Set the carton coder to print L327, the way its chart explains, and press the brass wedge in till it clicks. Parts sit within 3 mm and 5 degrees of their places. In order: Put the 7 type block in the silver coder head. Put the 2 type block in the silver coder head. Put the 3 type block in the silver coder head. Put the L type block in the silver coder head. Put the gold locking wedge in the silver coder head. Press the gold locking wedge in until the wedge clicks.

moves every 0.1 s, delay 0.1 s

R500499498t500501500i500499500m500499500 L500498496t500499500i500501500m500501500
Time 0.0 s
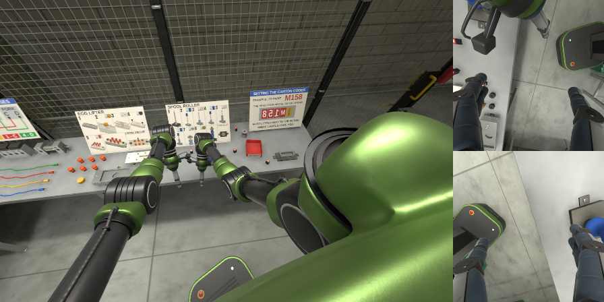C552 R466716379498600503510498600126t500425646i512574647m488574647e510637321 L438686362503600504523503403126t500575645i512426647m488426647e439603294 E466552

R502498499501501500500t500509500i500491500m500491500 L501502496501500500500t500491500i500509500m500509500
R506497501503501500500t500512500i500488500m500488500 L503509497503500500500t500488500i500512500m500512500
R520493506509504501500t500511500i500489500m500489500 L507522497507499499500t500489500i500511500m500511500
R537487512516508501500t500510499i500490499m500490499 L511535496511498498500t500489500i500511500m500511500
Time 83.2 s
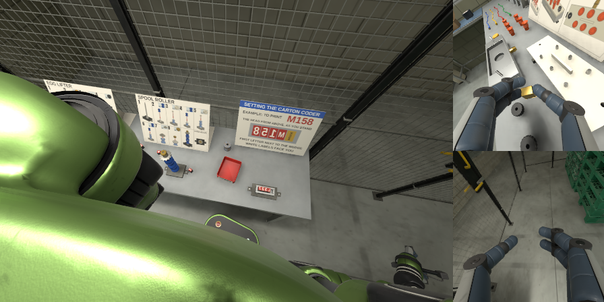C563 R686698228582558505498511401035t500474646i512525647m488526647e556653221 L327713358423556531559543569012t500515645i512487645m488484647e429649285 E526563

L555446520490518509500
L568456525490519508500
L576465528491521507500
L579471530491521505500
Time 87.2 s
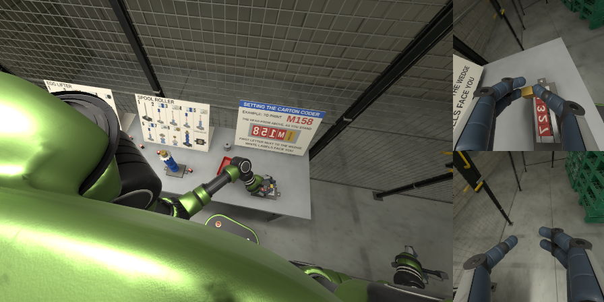C563 R685698228581558505498511401035t500474646i512525647m488526647e555653221 L557713308583556503473545415012t500515645i512487645m488484647e450653267 E526563

L507518494501502500500
hold
hold
hold
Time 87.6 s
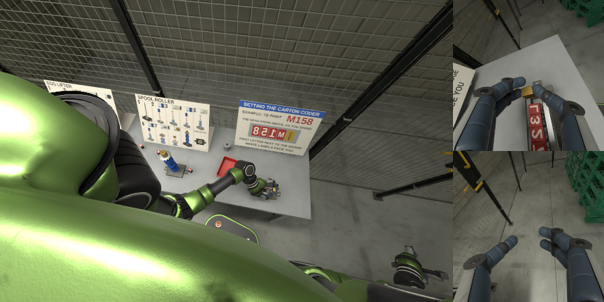C563 R685698228581558505498511401035t500474646i512525647m488526647e555653221 L560718306583556501470546416012t500515645i512487645m488484647e453653270 E526563

hold
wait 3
L497499500
hold
hold
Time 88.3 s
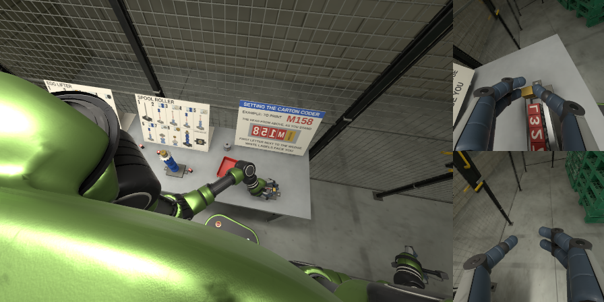C563 R685698228581558505498511401035t500474646i512525647m488526647e555653221 L560718306583556501470546416012t500515645i512487645m488484647e453653270 E526563

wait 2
L498500499
L496501499499501501500
L494501499t500497499m500508497
L493501499499502501500
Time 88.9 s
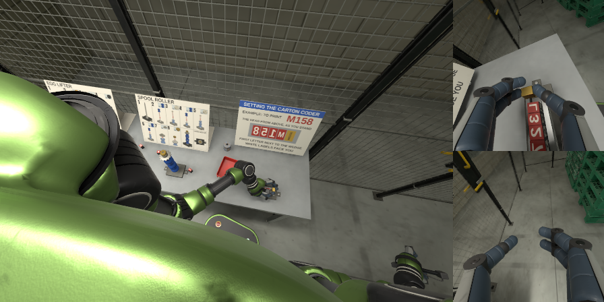C563 R685698228581558505498511401035t500474646i512525647m488526647e555653221 L559719306583556500470545416012t500515645i512487645m488484647e453653269 E526563

L493502499
L494503499499502501500
L495504499
L497505500
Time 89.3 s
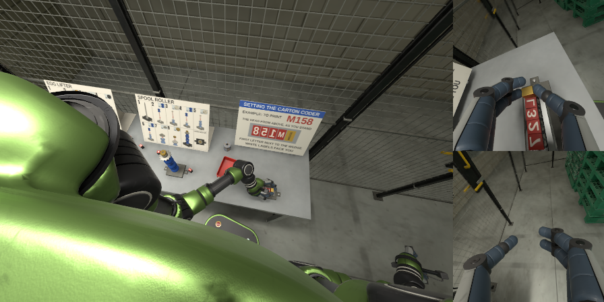C563 R685698228581558505498511401035t500474646i512525647m488526647e555653221 L557719305582557498468544416013t500515645i512487645m488484647e453653269 E526563

L498506500500500500500
L498506499
L498506499
L499506499
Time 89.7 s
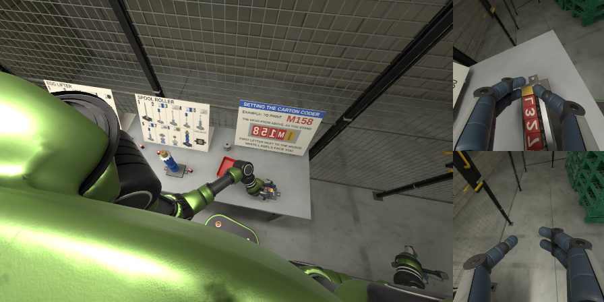C563 R685698228581558505498511401035t500474646i512525647m488526647e555653221 L557721306582557498467544416013t500515645i512487645m488484647e454653270 E526563

L499505499
hold
hold
hold
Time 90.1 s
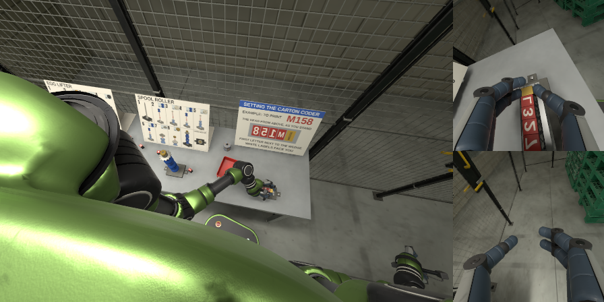C563 R685698228581558505498511401035t500474646i512525647m488526647e555653221 L557723306582557498468544416012t500515645i512487645m488484647e454653270 E526563

Lt500497499m500505498
Lt500499500m500502500
Lt500501500i500499500m500499500
L498499500t500503500i500498500m500498500
L498496500t500504500i500496500m500497499
L498492500t500506500i500495500m500496499
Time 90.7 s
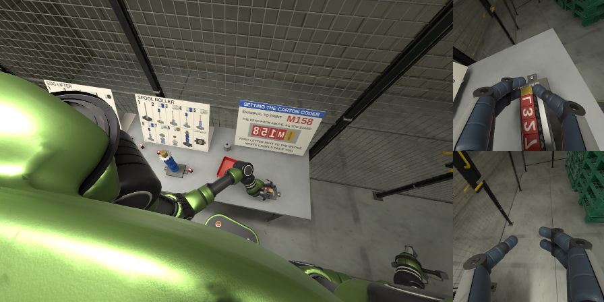C563 R685698228581558505498511401035t500474646i512525647m488526647e555653221 L557723305582557498468544416014t500516645i512487645m488482647e454653270 E526563

L499484501t500511501i500491501m500493500
L499477503t500508500i500492501
L500479512t500504500i500494501
L501487519t500501500
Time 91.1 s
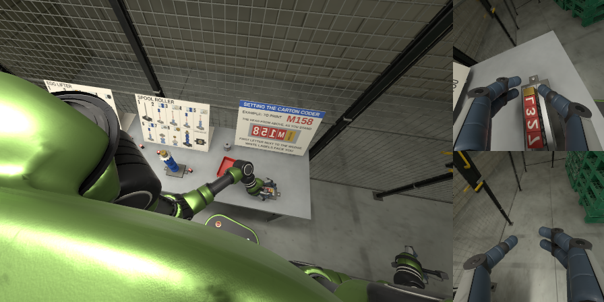C563 R685698228581558505498511401035t500474646i512525647m488526647e555653221 L557719306582557498468544416031t500525646i512479646m488476647e453653269 E526563

L501497519
L500504513
L499507506i500499500
L499506502
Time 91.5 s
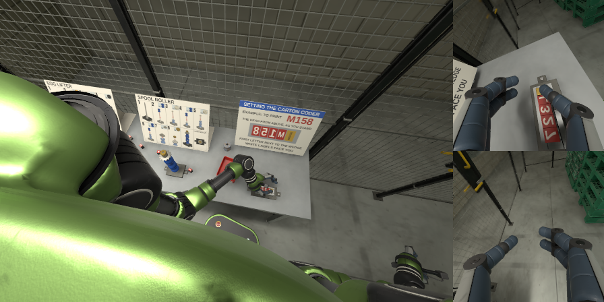C563 R685698228581558505498511401035t500474646i512525647m488526647e555653221 L558717311582557498467544416034t500526646i512476646m488475647e455653271 E526563

L499507500
L499508500
L499509500t500503501
L499510500t500505501
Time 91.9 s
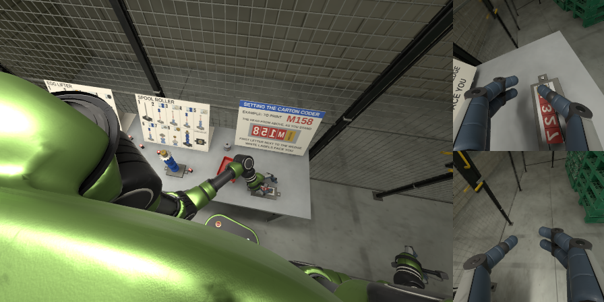C563 R686698229581558505498511401035t500474646i512525647m488526647e556653222 L558718312582557498468544416030t500523644i512475646m488475647e457653273 E526563

Lt500506502
Lt500508502
Lt500509503
Lt500511503
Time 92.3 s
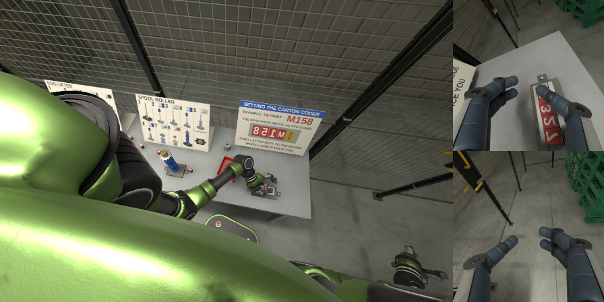C563 R686698229581558505498511401035t500474646i512525647m488526647e556653222 L558719312582556497468543416028t500521644i512475646m488475647e457653273 E526563

Lt500512503
Lt500513504
Lt500514504
L498509501t500515504
L498510500t500516504
L499511500t500516504
Lt500517504
Lt500518504
Lt500519504
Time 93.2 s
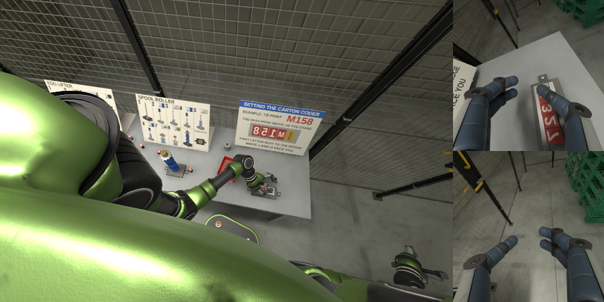C563 R686698229581558505498511401035t500474646i512525647m488526647e556654222 L558718312583556497468543416030t500522644i512475646m488475647e457653274 E526563

Lt500520503
Lt500520503
L499511500t500520503
L499505500t500520503
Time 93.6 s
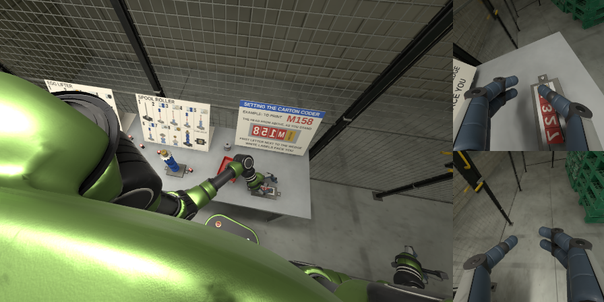C563 R686698229582558505498511401035t500474646i512525647m488526647e556654222 L558718312583556497468543416032t500524645i512475646m488475647e458653274 E526563

L499495499503500502500t500521503i500499500m500499500
L500477492506501502500t500531500i500490500m500490500
L503458480511504502500t500536498i500486500m500486500
L507447462515506502500t500530496
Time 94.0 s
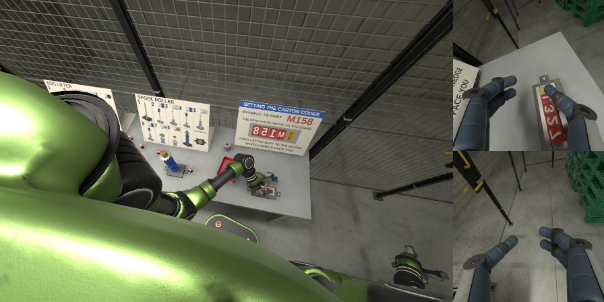C563 R685698228581558505498511401035t500474646i512525647m488526647e555653221 L558715311582558498467545417055t500543647i512470646m488470647e456653271 E526563

L511445445518507501500t500498499
L513453432518507501500t500484501
L515462427518507499500t500482501
L514472435515506499500t500489500
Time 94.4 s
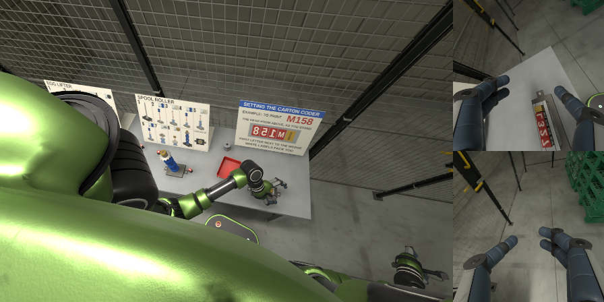C563 R685698228581558505498511401035t500474646i512525647m488526647e556653221 L562700296580559504460558429069t500548646i512462646m488461647e448653267 E526563

L511480447512505498500
L507487465
L503493480504502499500
hold
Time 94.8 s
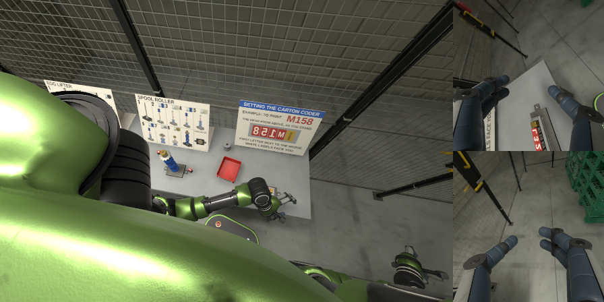C563 R685698228581558505498511401035t500474646i512525647m488526647e555653221 L565693280581558507458567439062t500541645i512461646m488461647e443653267 E526563

hold
hold
hold
hold
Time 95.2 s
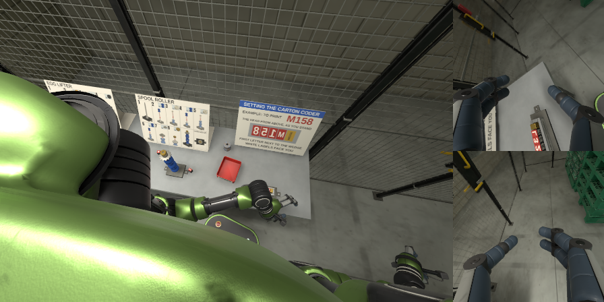C563 R685698228581558505498511401035t500474646i512525647m488526647e555653221 L566693279582557507458568440062t500541645i512461646m488461647e443653268 E526563

hold
hold
hold
hold
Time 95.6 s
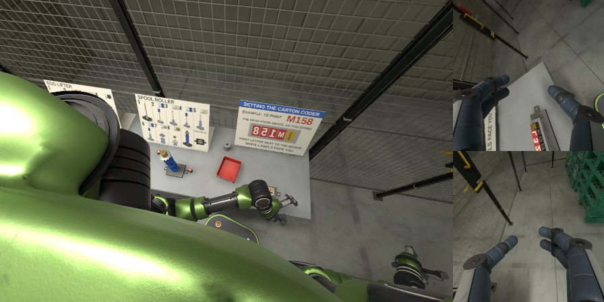C563 R685698228581558505498511401035t500474646i512525647m488526647e555653221 L565693279582557507458568440062t500541645i512461646m488461647e443653268 E526563

hold
hold
hold
hold
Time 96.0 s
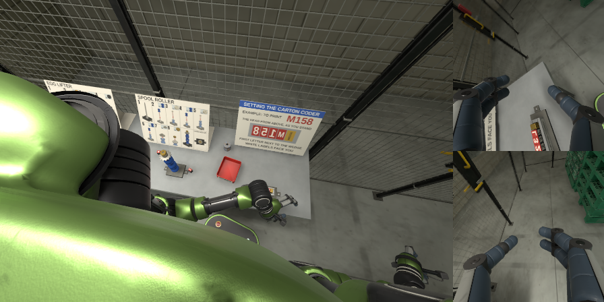C563 R685698228581558505498511401035t500474646i512525647m488526647e555653221 L565693279582557507458568440062t500541645i512461646m488461647e443653268 E526563

done
